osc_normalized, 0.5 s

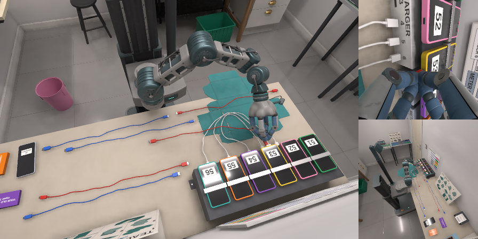R 560 406 935, 76 -2 -65, 44 -72 54, 0, tips 0 -9 158, 9 0 158, 0 9 158, -9 0 158. Base. Camera 779 -65 1668, -47 17 -86, 29 96 2

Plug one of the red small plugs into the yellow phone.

[0.033, 0.001, 0.003, 0.000, 0.000, 0.000, 1.00, 0.000, 0.000, 0.000, 0.000, 0.000, 0.000, 0.000, 0.000, 0.000, 0.000, 0.000, 0.000, -0.001, 0.000, 0.001]
